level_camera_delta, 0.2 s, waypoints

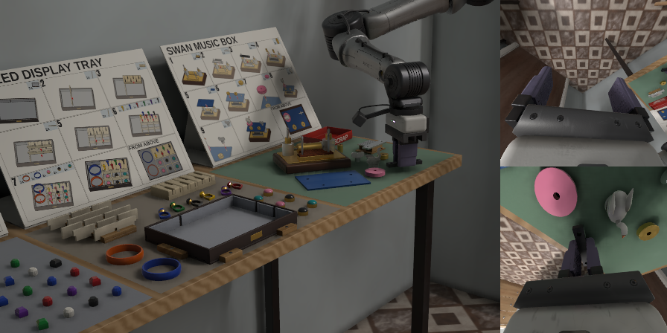R 318 453 1511, 0 100 0, -23 0 97, 13. L 698 247 1419, 0 100 0, -99 0 14, 94. Base. Camera 479, -1 29 96, 100 3 0

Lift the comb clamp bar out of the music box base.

R500510499500500500487 L500500500
